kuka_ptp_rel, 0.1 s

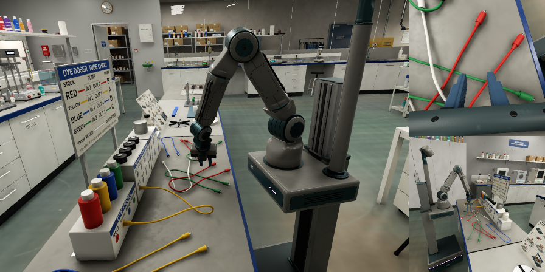R joints -13 29 -25 135 -32 27 133, 367 -147 84, -17 -42 -89, -93 38 -1, 31. Torso joints 554. Base. Camera 581 835 599, -20 -91 -35, -97 22 -3

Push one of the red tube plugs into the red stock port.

PTP_REL {A1 2.26, A2 -0.16, A3 -0.19, A4 0.76, A5 2.69, A6 0.87, A7 1.69}
